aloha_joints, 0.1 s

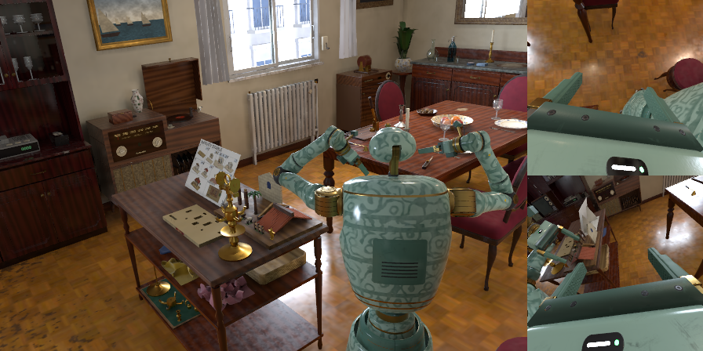R joints 76 47 2 138 -119 107 -2, 430 -180 1150, 57 74 -35, 75 -65 -14, 110. L joints 103 43 -36 134 -119 120 -11, 407 114 1080, 34 -51 -79, -87 -48 -6, 110. Torso joints 174. Base. Camera -1440 213 1814, 91 16 -38, 15 -99 -7
[1.806, 0.747, -0.635, 2.339, -2.069, 2.099, -0.186, 1.00, 1.334, 0.818, 0.039, 2.406, -2.078, 1.875, -0.027, 1.00, 0.174, 0.000, 0.000, 0.000]

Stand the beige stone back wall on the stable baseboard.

[1.805, 0.748, -0.634, 2.339, -2.068, 2.098, -0.187, 1.00, 1.336, 0.817, 0.037, 2.406, -2.079, 1.875, -0.026, 1.00, 0.174, 0.022, 0.001, -0.022]
